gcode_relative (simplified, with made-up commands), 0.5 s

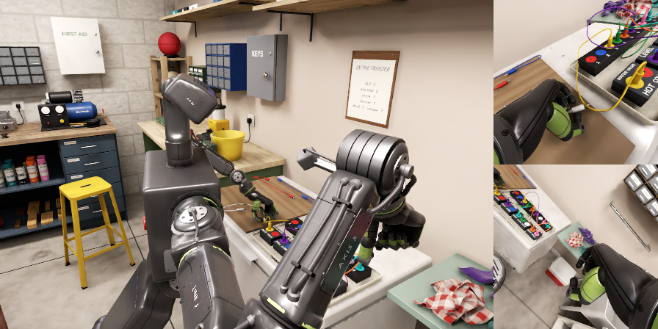R 301 -401 368, 0 0 -100, 87 49 0, 12, tips 18 28 107, 17 66 108, 6 44 74, -10 40 66, -21 39 60. L 364 333 5, -6 -42 -91, -99 13 0, 11, tips 18 -28 106, 18 -65 107, 6 -44 74, -10 -40 66, -21 -39 60. Base. Camera -14 -766 686, 25 91 -34, 97 -26 0

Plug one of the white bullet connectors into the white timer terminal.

T1 G91 G1 X0.3 Y0.2 Z0.0
T2 G91 G1 X-2.0 Y0.4 Z2.6 A0.0 B0.0 C0.0 S3.5
T2 M100 (thumb) 0.0 -4.9 -0.8
T2 M100 (index) 1.0 7.5 -0.1
